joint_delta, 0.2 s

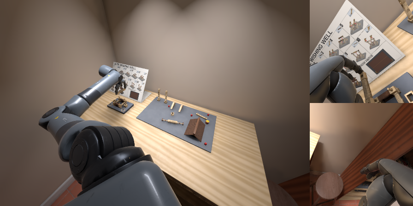R joints 38 75 -10 126 69 -93 48, 540 -275 1139, 0 0 -100, 100 0 0, 96, tips 17 -13 122, 29 106 123, 6 107 125, -18 107 121. L joints -48 60 54 90 60 -59 0, 208 826 959, -15 19 -97, -79 -61 0, 53, tips 17 0 124, 28 -95 125, 6 -45 64, -14 -43 57. Torso joints 634. Base. Head 60 39. Camera 93 74 1400, 39 67 -63, 87 -50 0

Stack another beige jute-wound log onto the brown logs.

R503499497498499500499500 L497488517445520514447485t501484501i499517501m500500500r500500500 B500500500
